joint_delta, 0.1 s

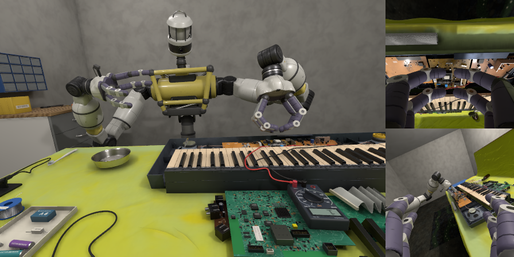R joints 44 21 -4 112 -79 79 -94, 662 -120 1038, 11 99 -7, 91 -12 -39, 202, tips 29 -117 235, 29 116 235, -29 116 235, -29 -116 235. L joints 67 57 -42 110 68 -105 -50, 749 509 824, 38 4 -92, -1 100 4, 19, tips 29 22 211, 29 -22 211, -29 -22 211, -29 22 211. Torso joints 387. Camera 1538 256 1047, -96 -13 -24, -12 99 -6

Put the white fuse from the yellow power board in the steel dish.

L493502499503497506502501t500500500i500500500m500500500r500500500
